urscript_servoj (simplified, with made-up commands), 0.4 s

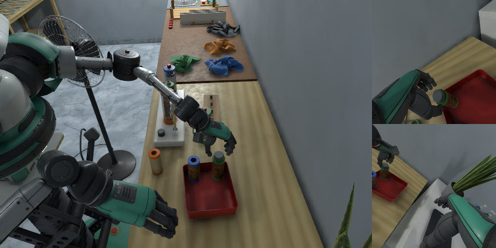R joints 73 80 -56 134 -112 80 -127, 421 -252 304, 0 0 -100, 100 0 0, 96, tips 15 -12 123, 21 106 124, 4 106 125, -13 107 122, -28 104 102. L joints 77 26 -82 80 41 -72 67, 616 74 144, -1 1 -100, -99 -13 1, 47, tips 15 -15 124, 21 -78 126, 4 -77 126, -12 -78 122, -27 -80 109. Torso joints 311. Base. Camera 532 -521 806, -3 75 -66, 100 0 -4
right: servoj([1.2773, 1.3999, -0.9700, 2.3339, -1.9506, 1.3956, -2.2229])
right: rq_move(0)
right: set_thumb([0.015, -0.012, 0.123])
right: set_index([0.021, 0.106, 0.124])
right: set_middle([0.004, 0.106, 0.125])
right: set_ring([-0.013, 0.107, 0.122])
right: set_little([-0.028, 0.104, 0.102])
left: servoj([1.3380, 0.4465, -1.4246, 1.3946, 0.7233, -1.2561, 1.1649])
left: rq_move(129)
left: set_thumb([0.015, -0.015, 0.124])
left: set_index([0.021, -0.078, 0.126])
left: set_middle([0.004, -0.077, 0.126])
left: set_ring([-0.012, -0.078, 0.122])
left: set_little([-0.027, -0.080, 0.109])
set_torso([0.311])
set_base([0.000, 0.000, 0.0000])

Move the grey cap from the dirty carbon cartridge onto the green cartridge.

left: servoj([1.3197, 0.4418, -1.4304, 1.3822, 0.7063, -1.2356, 1.1715])
left: rq_move(153)
left: set_thumb([0.015, -0.019, 0.124])
left: set_index([0.021, -0.074, 0.126])
left: set_middle([0.004, -0.074, 0.126])
left: set_ring([-0.012, -0.076, 0.122])
left: set_little([-0.027, -0.078, 0.109])
set_base([0.000, 0.000, -0.0002])
